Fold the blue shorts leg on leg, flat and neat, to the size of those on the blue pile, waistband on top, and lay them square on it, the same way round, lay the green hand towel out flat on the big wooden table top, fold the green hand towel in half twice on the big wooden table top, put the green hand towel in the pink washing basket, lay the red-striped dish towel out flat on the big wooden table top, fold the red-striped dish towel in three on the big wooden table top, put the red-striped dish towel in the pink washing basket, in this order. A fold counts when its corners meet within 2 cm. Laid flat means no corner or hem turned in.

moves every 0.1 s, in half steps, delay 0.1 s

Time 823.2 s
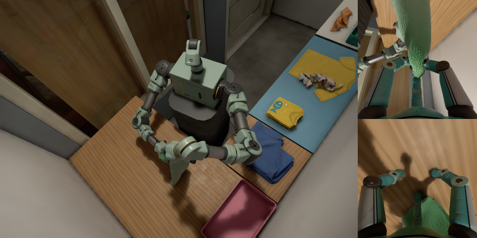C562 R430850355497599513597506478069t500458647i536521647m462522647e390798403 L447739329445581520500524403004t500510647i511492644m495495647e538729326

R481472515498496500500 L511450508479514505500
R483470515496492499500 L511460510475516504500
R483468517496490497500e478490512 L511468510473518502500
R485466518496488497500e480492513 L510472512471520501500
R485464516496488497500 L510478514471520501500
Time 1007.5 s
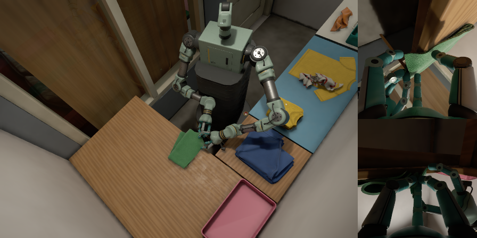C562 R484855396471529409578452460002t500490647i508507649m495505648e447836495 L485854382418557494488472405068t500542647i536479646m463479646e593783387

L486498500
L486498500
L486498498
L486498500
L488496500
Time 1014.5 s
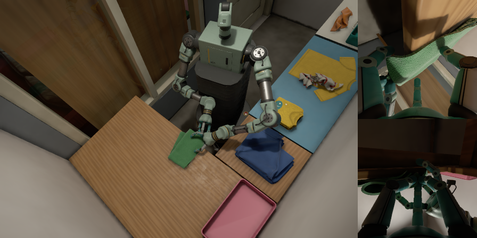C562 R484855396471529409578452460002t500490647i508507649m495505648e447836495 L474853380419558493489472405104t500560647i552470646m448470646e582781385

L510490502
L510490504
L510490504
L510490504
L510488504
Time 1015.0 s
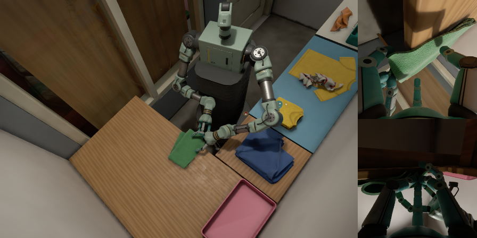C562 R484855396471529409578452460002t500490647i508507649m495505648e447836495 L477851380419558493489472405104t500560647i552470646m448470646e585780385

L508488503
L508488503
L506488503
L505486505
L503484505
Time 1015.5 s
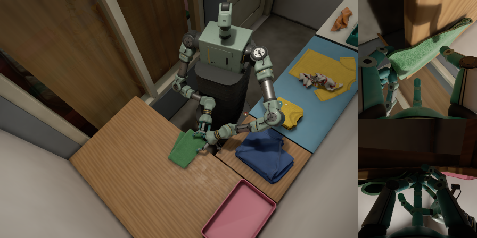C562 R484855396471529409578452460002t500490647i508507649m495505648e447836495 L478849380419558493489472405104t500560647i552470646m448470646e586778385

L503484505
L504486503
L502486502
L500486502
L500486502
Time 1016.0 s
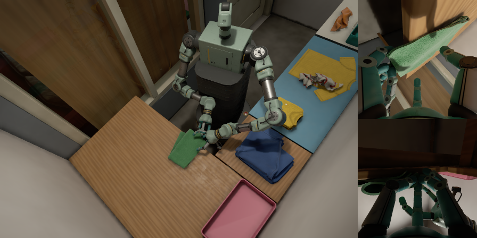C562 R484855396471529409578452460002t500490647i508507649m495505648e447836495 L479846381419558493489472405104t500560647i552470646m448470646e587776384

L500488502
L500490502
L500492502
hold
hold
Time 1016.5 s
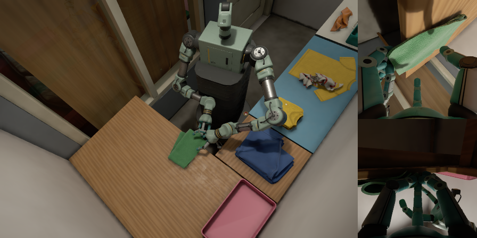C562 R484855396471529409578452460002t500490647i508507649m495505648e447836495 L479845380419558493489472405104t500560647i552470646m448470646e587774384

hold
L501500504500502500500t500492500i495503500m505503500
L505504505500502502500
L505504505t500494500m505503500
L505504505t500499500i495503500m505503500
L503502505t500501500i495503500m505503500
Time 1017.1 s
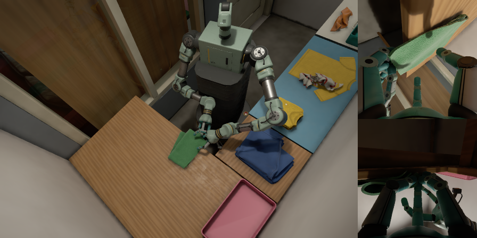C562 R484855396471529409578452460002t500490647i508507649m495505648e447836495 L480846381418557494488472405091t500553647i547473646m453473646e588776384

L503502505m505503500
L503502505t500499500i496503500m505503500
L503502505t500496500i496503500m505503500
L503504505t500495500i496503500m504503500
L503504505t500495500i495502500m504503500
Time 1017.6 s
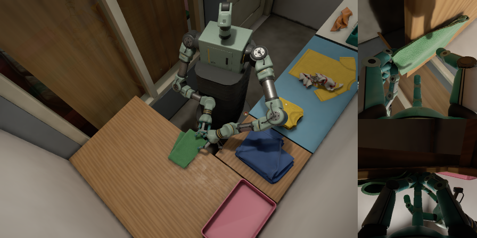C562 R484855396471529409578452460002t500490647i508507649m495505648e447836495 L481847381418557494488472405079t500550647i541477646m460477646e589777385

L503504505t500495500i496502500m504502500
L503502505t500495500i496502500m504502500
L503502505t500495500i496502500m504502500
L503502505t500495500i496502500m504502500
L504502503t500495500i496502500m504502500
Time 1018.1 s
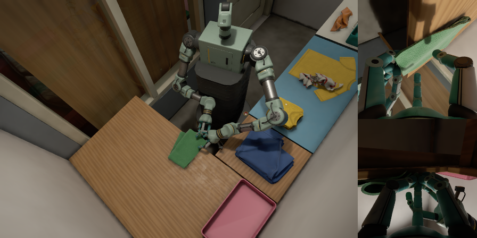C562 R484855396471529409578452460002t500490647i508507649m495505648e447836495 L481848382418557494488472405066t500543647i535480646m466480646e590778385

L504502503t500495500i496502500m504502500
L504502503t500495500i496503500m504502500
L503504505t500495500i496503500m504502500
L503504505t500495500i496503500m504502500
L503504505t500495500i496502500m504502500
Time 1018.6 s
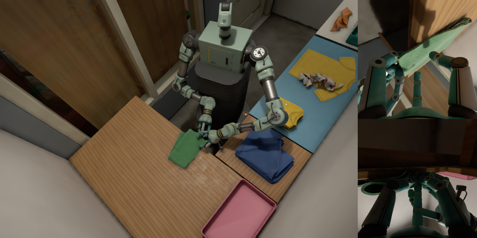C562 R484855396471529409578452460002t500490647i508507649m495505648e447836495 L482849382418557494488472405052t500535647i529483646m471483646e591779386

L504504503t500495500i496502500m504502500
L503504505t500495500i496502500m504502500
L505504505t500495500i496502500m504502500
L505504505t500495500i496502500m504502500
L505504505t500495500i496502500m504502500
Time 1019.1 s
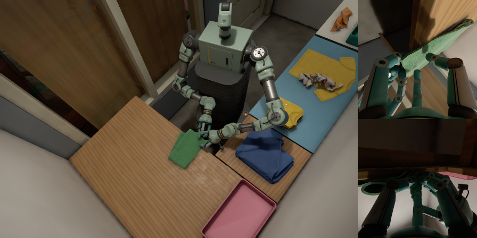C562 R484855396471529409578452460002t500490647i508507649m495505648e447836495 L483851382418557494488472405039t500527647i524486646m477486646e592781386

L503504505t500495500i496502500m504503500
L503504505t500495500i496502500
L503504505t500495500i496502500m504503500
L503502505t500495500i496502500m504502500
L504502503t500495500i496503500m504502500
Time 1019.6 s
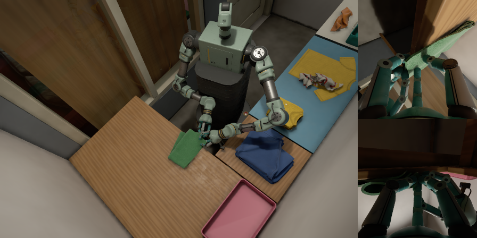C562 R484855396471529409578452460002t500490647i508507649m495505648e447836495 L484852383418557494488472405025t500520647i518489647m482490646e592782387

L504502503t500495500i496503500m504502500
L504504503t500495500i496503500m504502500
L505504505t500495500i496502500m504502500
L505504505t500495500i496502500m504503500
L503502505t500495500i495502500m504503500
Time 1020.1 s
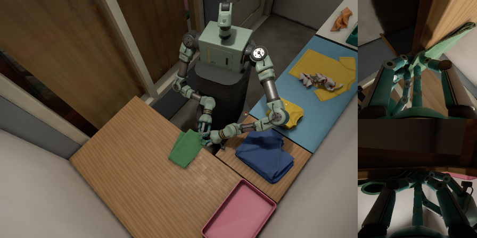C562 R484855396471529409578452460002t500490647i508507649m495505648e447836495 L485853383418557494488472405012t500512647i513493647m487492647e593783387

L501502504t500495500i495502500m504503500
Lt500494500i495503500m505502500
Lt500494500i495503500m505502500
Lt500493499i494504499m506503499
Lt500492499i497502499m507503499
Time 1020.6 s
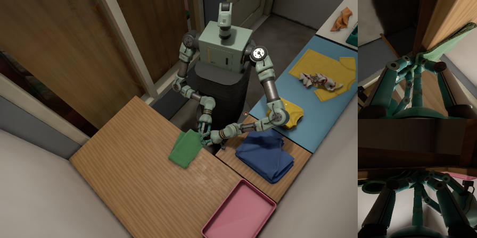C562 R484855396471529409578452460002t500490647i508507649m495505648e447836495 L485854383418557494488472405005t500507649i510494649m490495648e594784387

Lt500496498i497502498m508504498
Lm508504498
Lt500494497i494504497m506503497
Lt500484492i481511489m517509489
Lt500474484i469518477m528516477
Lt500468477i462522466m535520466
L500496502i463522467m534519467
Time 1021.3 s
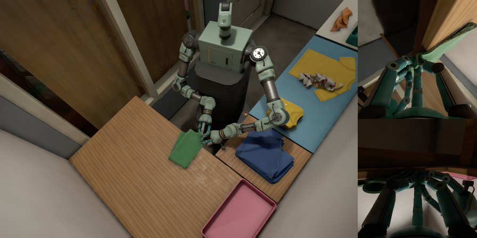C562 R484855396471529409578452460002t500490647i508507649m495505648e447836495 L485854383418557494488472405000t500504648i510493648m494498648e594784387

R499498504502498502500 L500492502498500500500
R497498506503496507500 L502488502
R495496507506496513500 L502484500498500498500
R494496509507496517500 L502480500498498498500
R492496511509494522500 L500476500498498498500
R492496513510492522500 L502474500496498497500
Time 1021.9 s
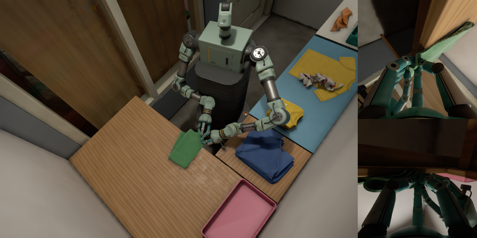C562 R483855397471530409583460460002t500490647i508507649m495504648e446835494 L486852383419558493488471405000t500504648i510493648m493497648e594781387

R490496512510492524500 L502472498
R490496512510492524500 L502472498497498495500
R490494512510492526500 L502470498
R490494512510492524500 L502472500
R489494514510492524500e481486491 L502472500498500498500
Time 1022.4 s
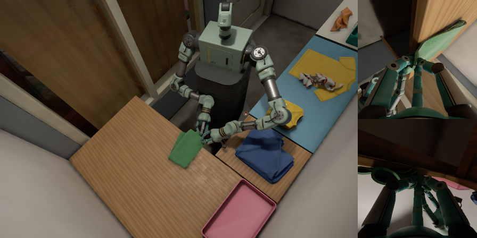C562 R481854399471532410591479464002t500490647i508507649m494504648e442834494 L486846382420559490489470405000t500504648i510493648m493497648e594775385

R489494514510492524500 L502472498496498497500
R487494514510494526500 L502472498497498495500
R488494512510494526500 L502474500
R488494512512492524500 L502474500498498498500
R488492512512492524500 L502474500496500497500
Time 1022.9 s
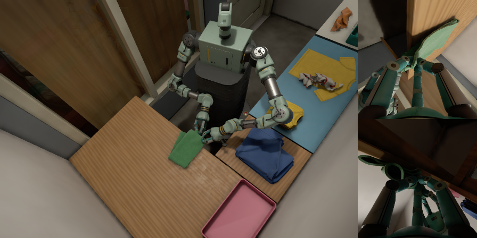C562 R479854401470533411595500468002t500490647i507507648m494504648e438831493 L487841381422561489489468406000t500504648i510493648m493497648e594769384

R486492514512492524500 L502474500497498495500
R486492514512490522500 L502474498
R486492514514490523500 L502476500499498496500
R484492513515490521500e473478489 L504478501
R484490513514490523500 L502478498496500497500
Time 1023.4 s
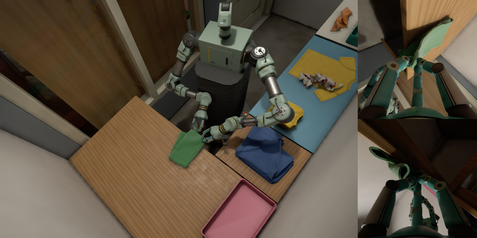C562 R476853404470537412595519476002t500490647i507507648m494504648e434828493 L488836381423563487489467406000t500504648i510493648m493497648e593763383

R482488513512490522500 L504478501498500498500
R483490515514490523500 L502476498497500495500
R479488515515492521500 L502478500
R479488515515490521500 L502478500497498495500
R480486513514490523500 L504480501
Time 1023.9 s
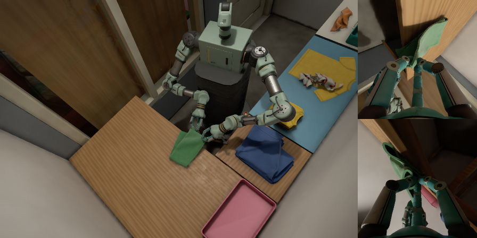C562 R472851407470542414592537486002t500490647i507508648m494504648e429824492 L488832380425564485489466407000t500504648i510493648m493497648e593758383

R480486513514490523500 L504478499499498496500
R480486513514490523500 L504478499
R480484511512490522500 L502476498496498497500
R480484511512490522500e476474488 L502478500496498497500
R480484511514490523500 L502478500497498495500
